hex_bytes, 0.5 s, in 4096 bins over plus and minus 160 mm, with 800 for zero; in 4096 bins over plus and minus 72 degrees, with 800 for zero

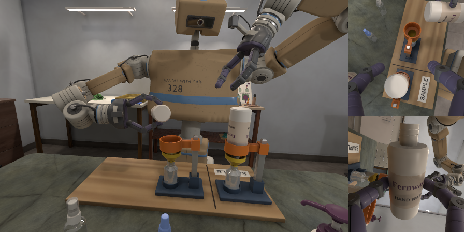R -46 113 518, 99 -4 10, -5 -98 19, 45, tips 0 -31 146, 0 31 146. L 134 14 436, -53 84 -11, -18 2 98, 65, tips 0 41 146, 0 -40 147. Base. Camera 325, 1 23 97, 100 -3 0

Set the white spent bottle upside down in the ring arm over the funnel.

5C8A0F8B574D8232BAC2C8008008008008008008008008008008008007B6800800800800800800800800800
